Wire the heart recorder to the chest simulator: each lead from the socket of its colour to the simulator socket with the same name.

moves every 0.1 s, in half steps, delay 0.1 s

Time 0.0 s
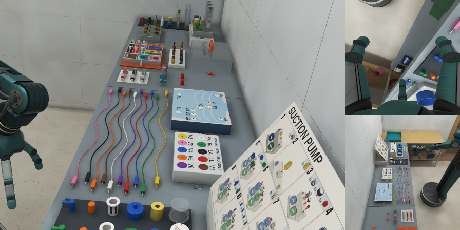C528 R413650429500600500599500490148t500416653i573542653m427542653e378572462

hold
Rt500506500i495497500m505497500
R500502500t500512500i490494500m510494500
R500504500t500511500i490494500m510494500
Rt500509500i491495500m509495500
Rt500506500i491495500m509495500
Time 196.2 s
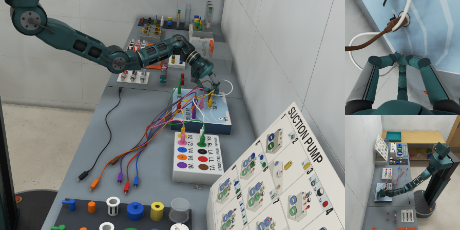C528 R558659602557582503450532581003t500487652i500500647m487508652e457628587

R500500500t500498499i503502500m499501499
R500498500t500497500m498501500
R496496499t500498500m498501500
R490492500i503502501
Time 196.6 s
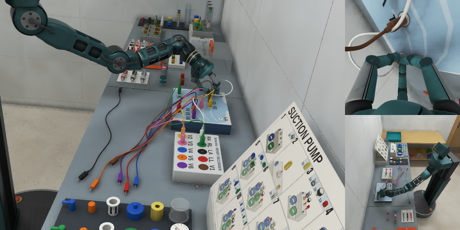C528 R558659602556583503450532581008t500484651i502501646m485509651e457628587

R482486499502500500500t500499501i509505504
R476478500508502499500t500498501i511506505m500500501
R469474499520506497500i510506505
R465470498533510492500
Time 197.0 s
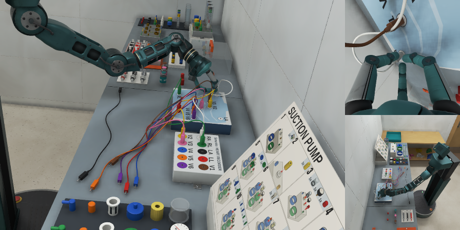C528 R554656602557582504451530582016t500482652i510506649m483510652e455631587

R459468497545516491500t500499500i504502501
R455468499555520489500
R452466502565524489500i501501500
R450466502573528490500
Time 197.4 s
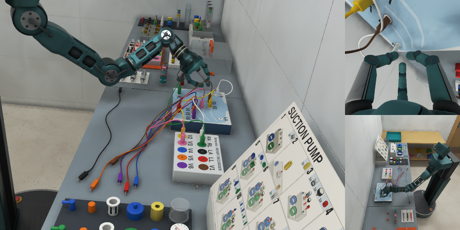C528 R546649602564574523461505592021t500481652i516509652m484509652e449640582

R448466503576532492500
R448468505576534494500
R450470506574534496500
R452474506575536500500
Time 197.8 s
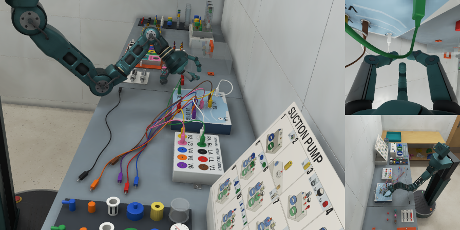C528 R535641603576551541481457588021t500481652i516509652m484509652e442649577

R453476508575536502500
R451478510574536504500
R451480510572538508500
R455482509569534511500
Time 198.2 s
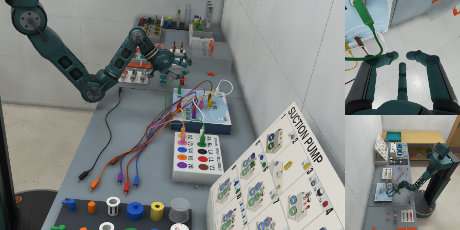C528 R525635605587528540501417555021t500481652i516509652m484509652e435655575

R473490507544522507500
hold
hold
R502500498
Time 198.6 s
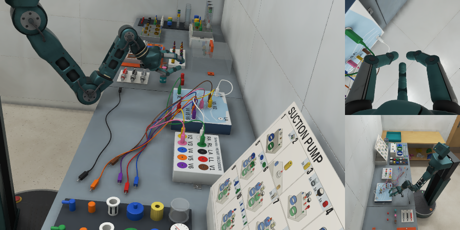C528 R518633606592520533512404524021t500481652i516509652m484509652e431657575

R496498501504502501500
R479492506529514505500
R461488508558528509500
R453488510571534515500
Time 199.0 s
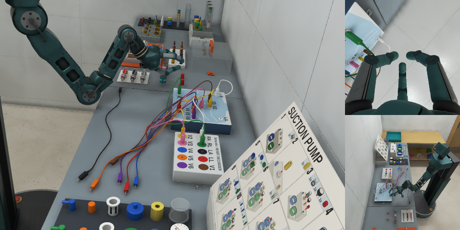C528 R517632606593519531515402515021t500481652i516509652m484509652e431657575

R453490510572534519500
R453490512573532522500
R453492510571530527500
R453494510570526533500
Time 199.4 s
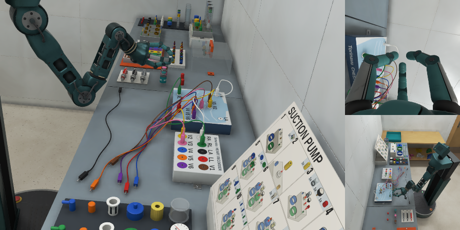C528 R507629608597519516524412460021t500481652i516509652m484509652e426660576

R453498510571524539500
R455500508568520543500
R455502508565518548500
R455506508558514555500
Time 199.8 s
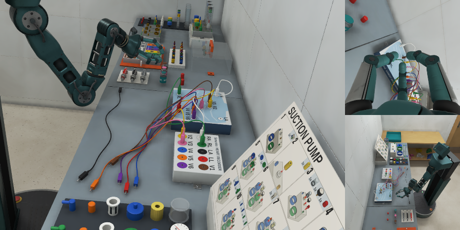C528 R496629610592538513532452418021t500481652i516509652m484509652e426659576

R453512508553512562500
R451518508546512569500
R449524508538510573500
R447532511538508573500
